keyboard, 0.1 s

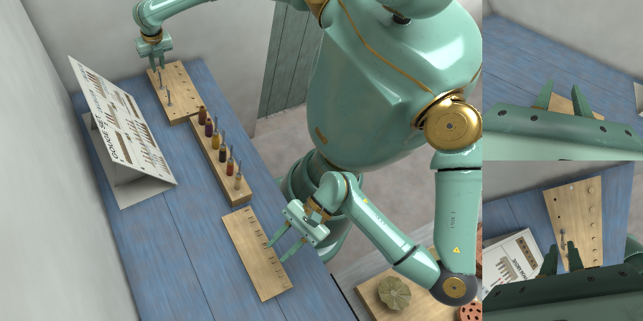R -234 910 937, 0 100 -1, 90 0 44, 20. L 143 849 272, -61 60 -52, -65 -1 76, 36. Base. Camera 1814, 5 85 52, 100 -6 0

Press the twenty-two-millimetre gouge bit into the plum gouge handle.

R> f12
